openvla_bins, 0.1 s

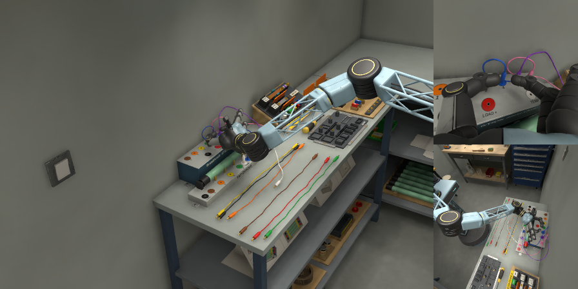R 2 -54 1917, -49 -23 84, 81 -49 34, 19, tips 0 -22 158, 30 125 157, 0 20 160, -30 125 157. Base. Camera 1099, -7 -85 -52

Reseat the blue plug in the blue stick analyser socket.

125 129 134 128 128 128 31 128 128 128 128 128 128 128 128 128 128 128 128 128 128 128
